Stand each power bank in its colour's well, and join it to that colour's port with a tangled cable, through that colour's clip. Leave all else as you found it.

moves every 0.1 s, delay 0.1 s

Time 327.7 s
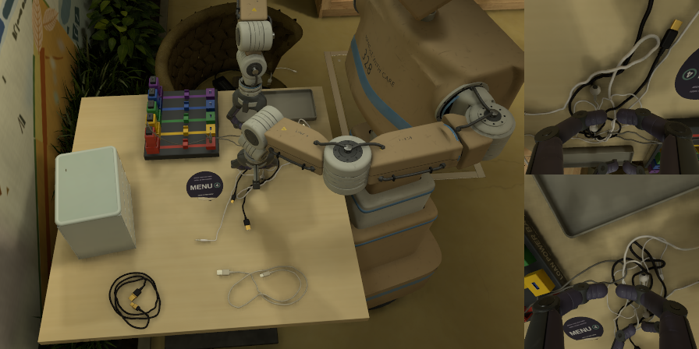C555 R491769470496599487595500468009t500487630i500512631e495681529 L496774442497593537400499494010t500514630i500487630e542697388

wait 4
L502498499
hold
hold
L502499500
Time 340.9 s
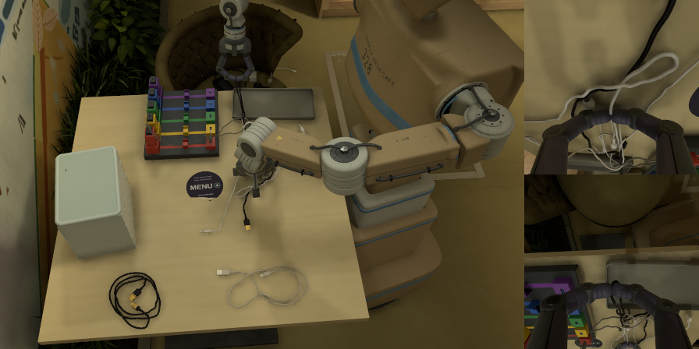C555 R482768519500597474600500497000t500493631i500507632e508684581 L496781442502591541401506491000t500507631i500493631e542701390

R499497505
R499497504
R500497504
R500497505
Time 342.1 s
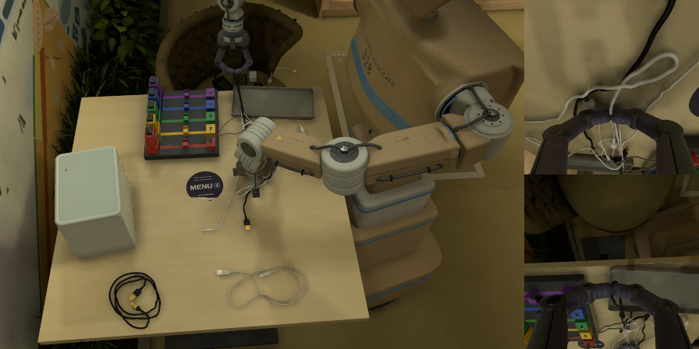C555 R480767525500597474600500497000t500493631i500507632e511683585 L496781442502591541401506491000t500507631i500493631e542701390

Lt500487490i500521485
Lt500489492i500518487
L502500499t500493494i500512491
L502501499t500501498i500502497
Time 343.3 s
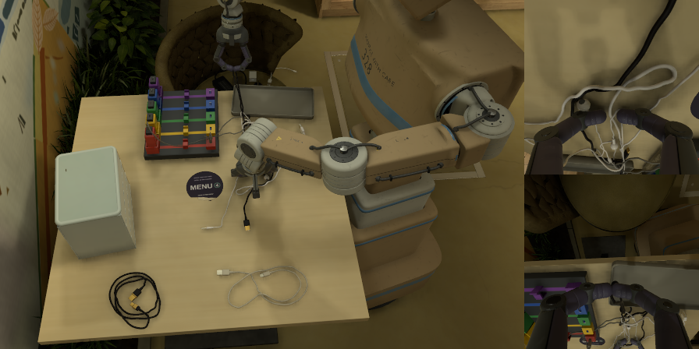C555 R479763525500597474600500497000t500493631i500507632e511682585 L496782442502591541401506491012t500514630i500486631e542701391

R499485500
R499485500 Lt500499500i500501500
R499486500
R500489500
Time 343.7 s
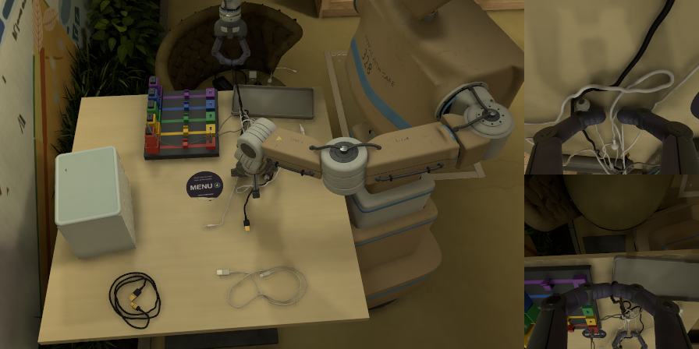C555 R478757525499597474600500497000t500493631i500507632e512680585 L496782442502591541401506491012t500515630i500486631e542701391

R500493500 Lt500499500
Lt500499500i500501500
Lt500499500
Lt500499500i500501500
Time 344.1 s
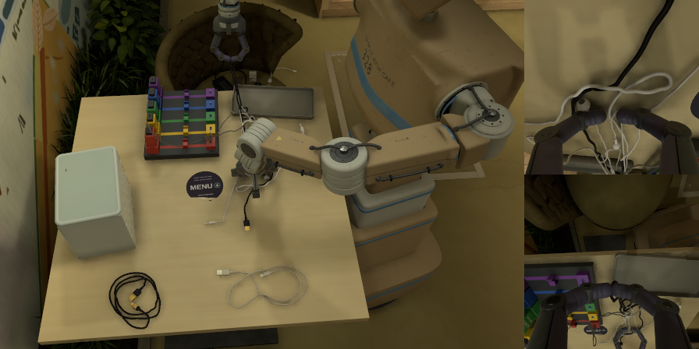C555 R478755525500597474600500497000t500493631i500507632e512678585 L496782442502591541401506491011t500514630i500486631e542701391

Li500501500
hold
hold
Li500501500
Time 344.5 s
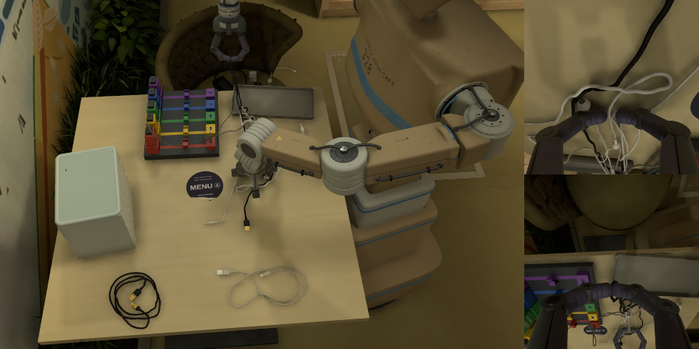C555 R478755525500597474600500497000t500493631i500507632e512679585 L496782442502591541401506491009t500513630i500487631e542701391

hold
hold
hold
hold
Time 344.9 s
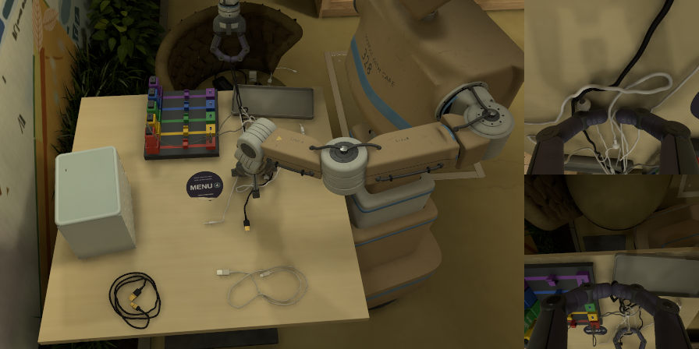C555 R478755525500597474600500497000t500493631i500507632e512679585 L496782442502591541401506491008t500513630i500488631e542701391

hold
hold
hold
hold
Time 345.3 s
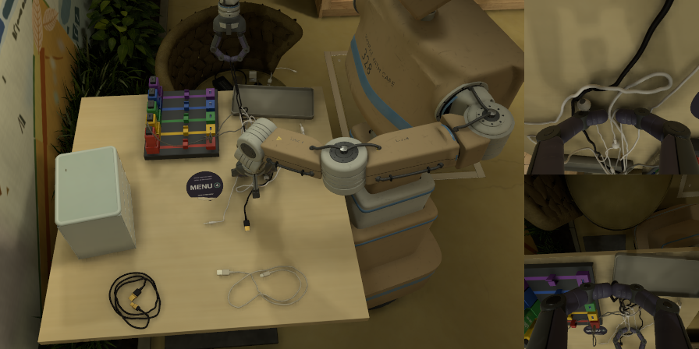C555 R478755525500597474600500497000t500493631i500507632e512679585 L496782442502591541401506491008t500513630i500488631e542701391

Li500499500
hold
hold
hold
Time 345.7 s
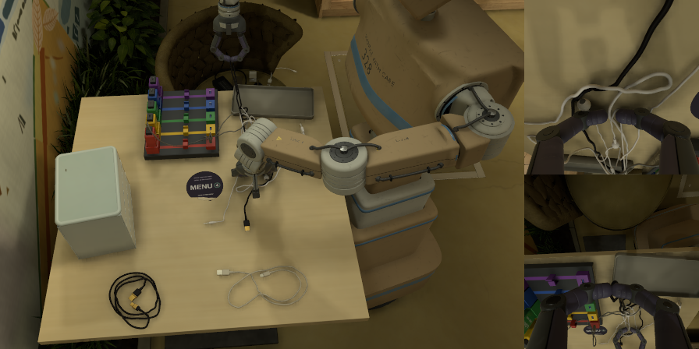C555 R478755525500597474600500497000t500493631i500507632e512679585 L496782442502591541401506491009t500513630i500488631e542701391

hold
hold
hold
hold
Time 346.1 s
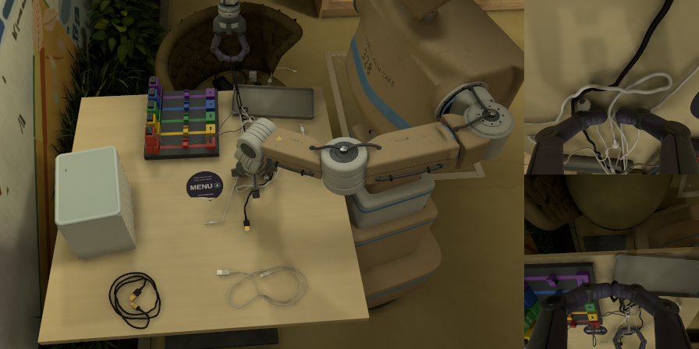C555 R478755525500597474600500497000t500493631i500507632e512679585 L496782442502591541401506491009t500513630i500487631e542701391

hold
hold
hold
hold
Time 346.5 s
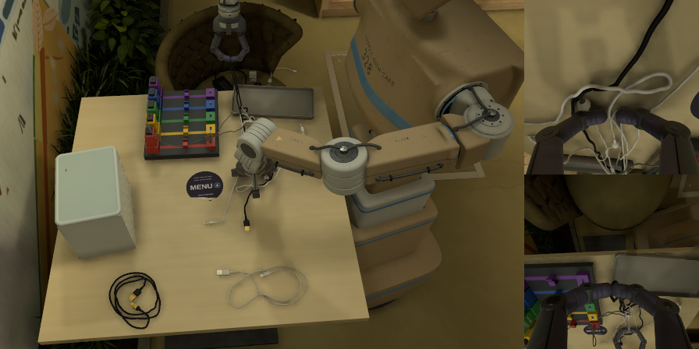C555 R478755525500597474600500497000t500493631i500507632e512679585 L496782442502591541401506491009t500513630i500487631e542701391

hold
hold
hold
hold
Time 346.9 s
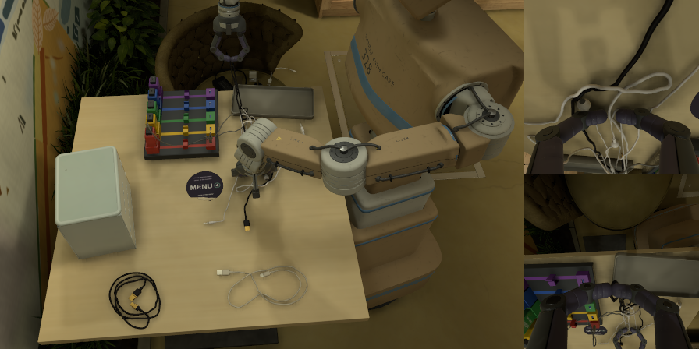C555 R478755525500597474600500497000t500493631i500507632e512679585 L496782442502591541401506491009t500513630i500487631e542701391

Lt500501500
hold
hold
hold
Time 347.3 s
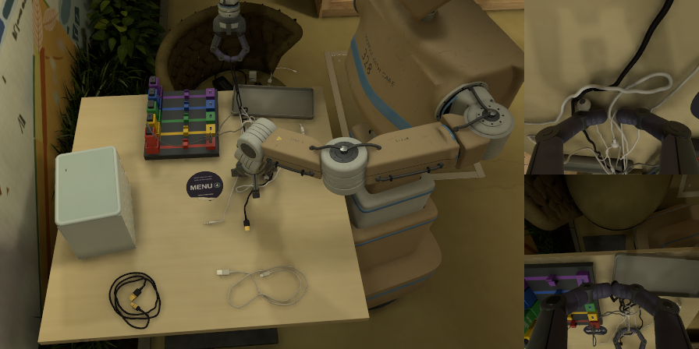C555 R478755525500597474600500497000t500493631i500507632e512679585 L496782442502591541401506491010t500514630i500487631e542701391

hold
Lt500506500i500494500
Lt500513500i500488499
Lt500513500i500487499
Lt500510500i500489500
Lt500506500i500493500
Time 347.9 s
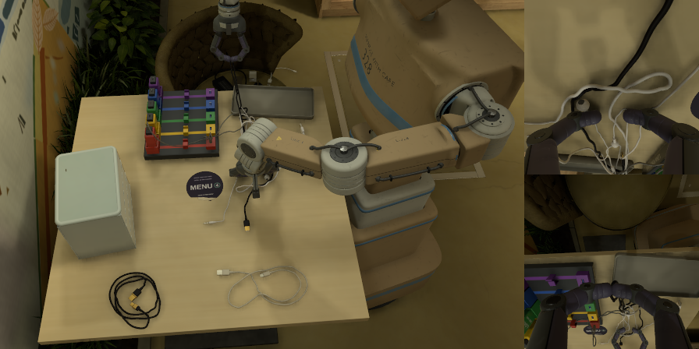C555 R478755525500597474600500497000t500493631i500507632e512679585 L496782442502591541401506491029t500524630i500478630e542701391

hold
Lt500501500i500499500
L501499500t500499501i500501501
L500498502t500498501i500502501
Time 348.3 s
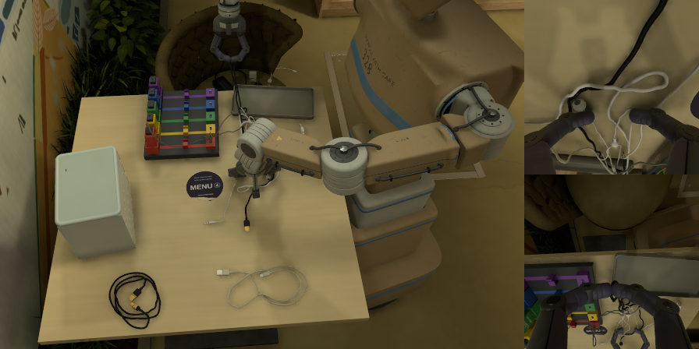C555 R478755525500597474600500497000t500493631i500507632e512679585 L496782442502591541401506491040t500529629i500472630e542701391

L499496505t500497501i500503501
L497494507i500503500
L497491507t500497500i500503500
L498487507
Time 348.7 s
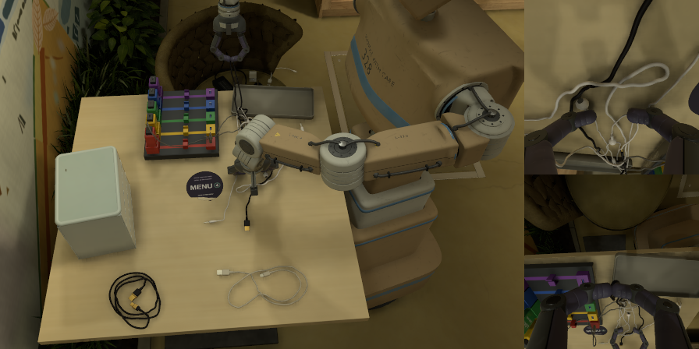C555 R478755525500597474600500497000t500493631i500507632e512679585 L494781444502591541401506491035t500526630i500475631e541701394

L498482506
L499479505
L499479505
L500482504
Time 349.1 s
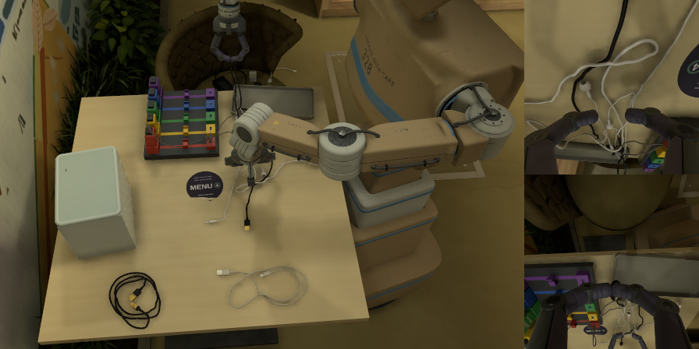C555 R478755525500597474600500497000t500493631i500507632e512678585 L493775447501591541401506491031t500524630i500477631e541696397

L501489502
hold
hold
hold
hold
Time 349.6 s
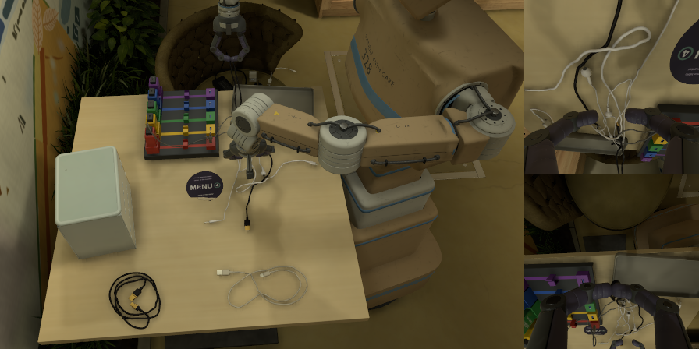C555 R478755525500597474600500497000t500493631i500507632e512678584 L492770448502591541401506491031t500524630i500477631e540694398

hold
L503499499
hold
L503498499
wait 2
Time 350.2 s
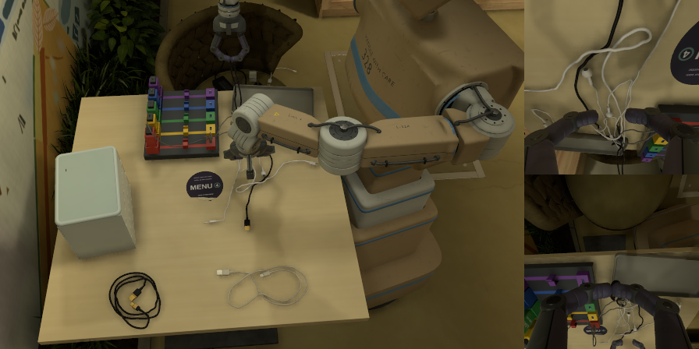C555 R478755525500597474600500497000t500493631i500507632e512678585 L492770448502591541401506491031t500524630i500477631e540694398

hold
R501496500
R501494500
R500493500
R500493501
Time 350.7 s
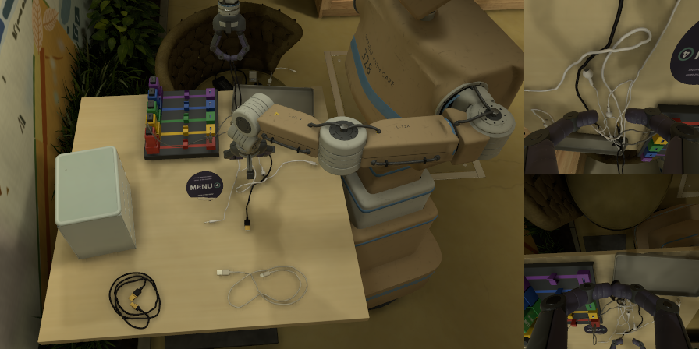C555 R478754526500597474600500497000t500493631i500507632e512678585 L492769448502591541401506491031t500524630i500477631e540694398

R500493501
R500493500
R500493500
R500493500
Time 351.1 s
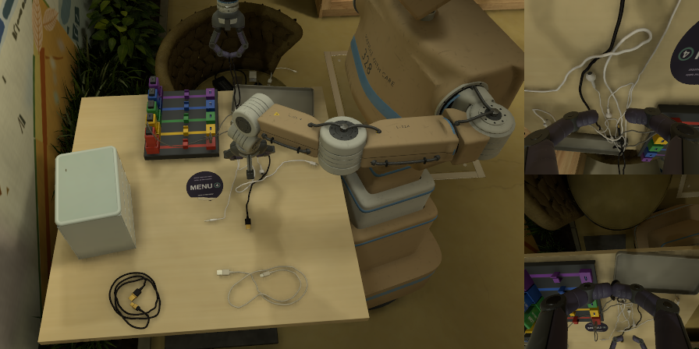C555 R477752526500597474600500497000t500493631i500507632e512677585 L492769448502591541401506491031t500524630i500477631e540694398

R500493501e499494496
R500493501e500492497
R500493500e500493498
R500493500e500495498
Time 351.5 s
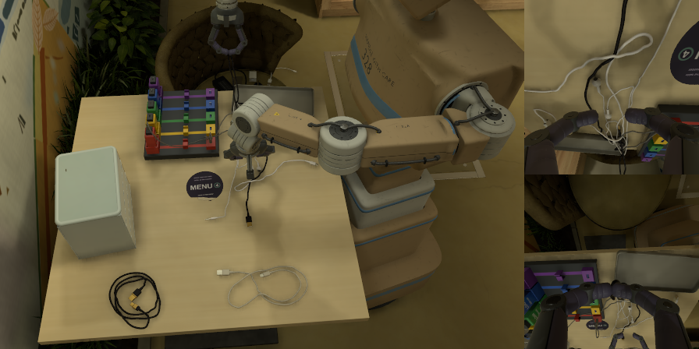C555 R476749527500597474600500497000t500493631i500507632e512675584 L492769448502591541401506491031t500524630i500477631e540694398

R500493501
R500493501
R500492500
R501493500
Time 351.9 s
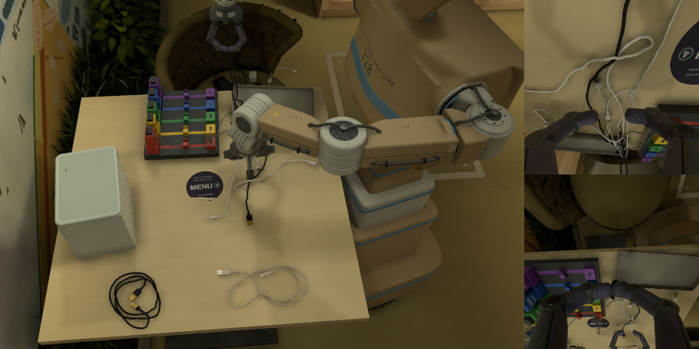C555 R476746527500597474600500497000t500493631i500507632e513673584 L492769448502591541401506491031t500524630i500477631e540694398

R501493500
R500493501e500493497
R500493501e500493497
R500493500e500493497
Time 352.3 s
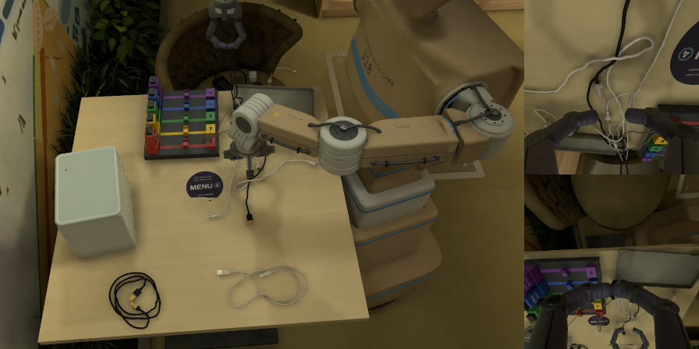C555 R475744527500597474600500497000t500493631i500507632e513672584 L492769448502591541401506491031t500524630i500477631e540694398

R500493500e499496497
R500493500e499497497
R500493501
R500493501
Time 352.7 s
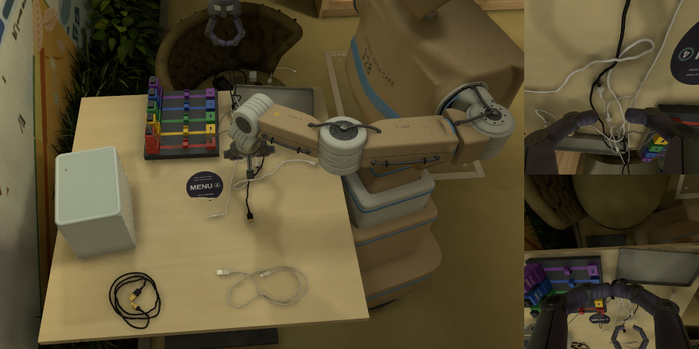C555 R475742528500597474600500497000t500493631i500507632e514670583 L492770448502591541401506491031t500524630i500477631e540694398

R500493500
R501493500
R501494500
R501495500
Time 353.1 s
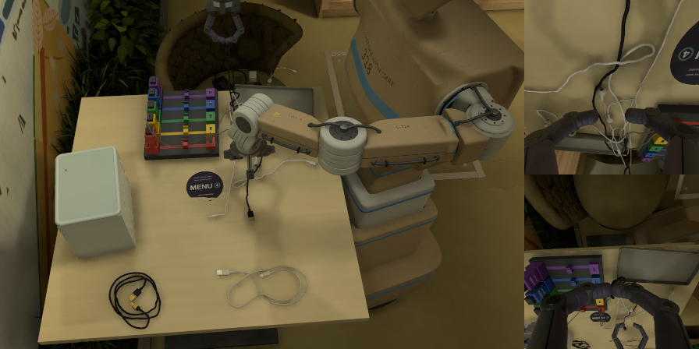C555 R474739528500597474600500497000t500493631i500507632e514669583 L492769448502591541401506491031t500524630i500477631e540694398

hold
hold
hold
hold
